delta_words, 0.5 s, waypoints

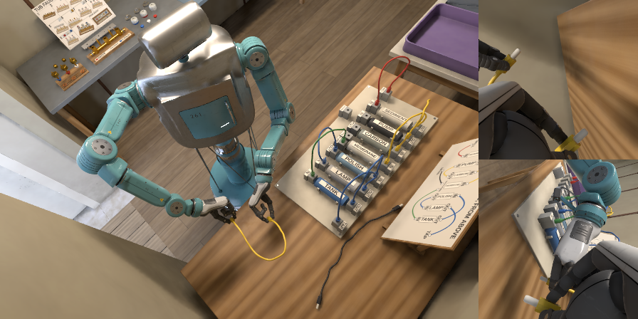R -227 972 282, 38 83 -41, 82 -9 57, 2, tips 16 35 124, 18 59 126, 6 45 63. L -93 1024 292, 43 56 -71, 84 4 54, 3, tips 15 -34 124, 16 -59 126, 7 -45 63. Base. Camera 1147, -18 87 47, 98 20 0

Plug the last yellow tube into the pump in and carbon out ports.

R left 10 up 98 away 39 tipaway 1 ccw 9 tipleft 6 close 2t504516494i501483494m500500500 L left 33 down 75 near 45 tipaway 1 ccw 9 close 3t501484494i503518493m500500500 B500500500
